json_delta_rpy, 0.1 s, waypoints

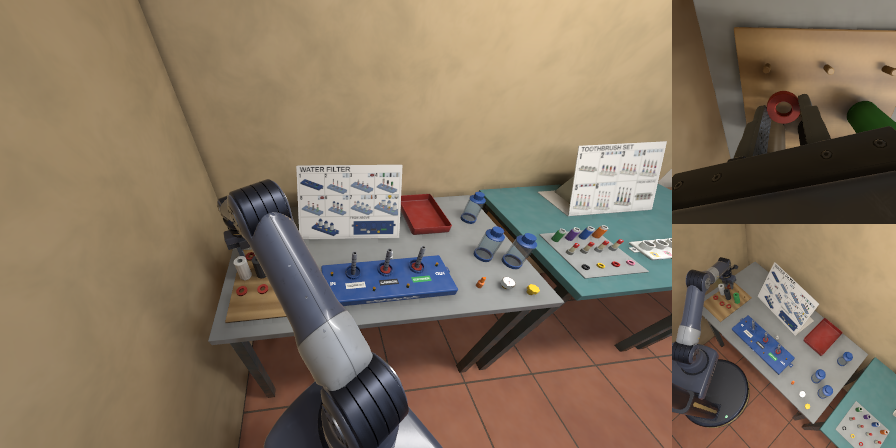R 661 -21 51, 0 0 -100, -25 -97 0, 34. Base. Camera 8 101 731, 58 -47 -67, -63 -78 0

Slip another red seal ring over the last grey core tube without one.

{"arm": {"position": {"x": -0.5, "y": -0.3, "z": 24.4}, "rotation": {"roll": 0.1, "pitch": 0.1, "yaw": 0.0}, "grip": 0.00}, "base": {"forward": 0.2, "left": -0.8, "turn_left": 0.0}}
